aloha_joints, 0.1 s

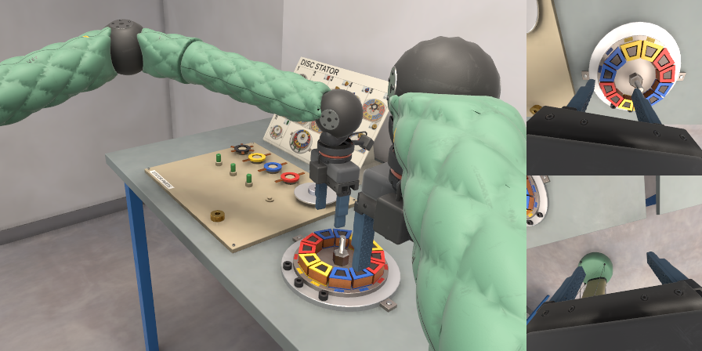R joints 108 75 -85 121 -75 106 -132, 587 -429 1124, 0 0 -100, 0 -100 0, 110. L joints 103 18 -103 87 102 -81 54, 828 -68 959, 0 0 -100, -21 -98 0, 66. Torso joints 583. Camera 245 -657 1437, 52 73 -44, 82 -57 2
[1.792, 0.314, -1.803, 1.513, 1.784, -1.416, 0.945, 0.60, 1.878, 1.317, -1.480, 2.120, -1.303, 1.856, -2.298, 1.00, 0.583]

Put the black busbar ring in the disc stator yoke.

[1.800, 0.405, -1.819, 1.531, 1.782, -1.418, 0.899, 0.60, 1.879, 1.319, -1.480, 2.119, -1.302, 1.857, -2.300, 1.00, 0.583]
